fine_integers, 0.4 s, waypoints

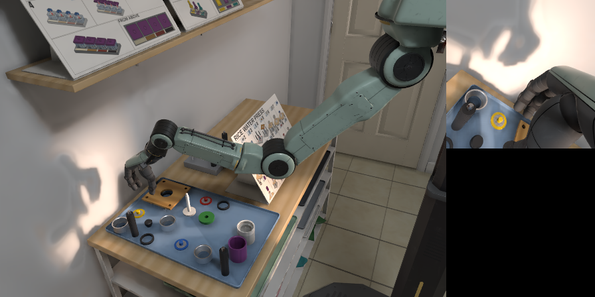R 724 355 163, 0 -1 -100, 100 9 0, 50, tips 20 22 149, 31 90 150, 8 90 150, -13 48 79. Base. Camera -70 902 877, 53 -66 -53, -80 -59 -6
72417,35474,16250,21239,23142,-113,4970,1966,2159,14884,3055,9037,14988,803,9042,15012,-1342,4840,7929,0,0,0

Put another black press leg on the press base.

72043,43794,15058,19607,24600,-13,4946,1990,2183,14880,3052,9016,14984,800,9048,15008,-1344,4839,7939,2,0,-2
